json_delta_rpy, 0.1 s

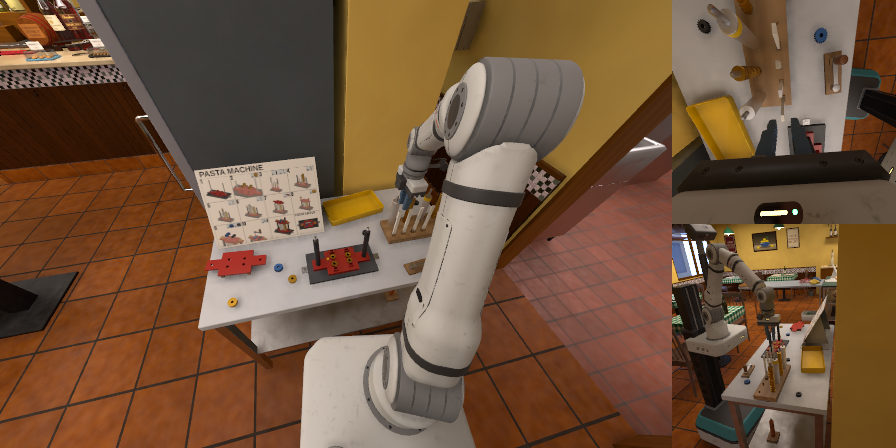R 548 -106 200, 0 0 -100, -98 -17 0, 19. Base. Camera 2 147 721, 66 -3 -75, -4 -100 0

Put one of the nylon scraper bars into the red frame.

{"arm": {"position": {"x": 1.0, "y": 0.8, "z": -7.3}}}
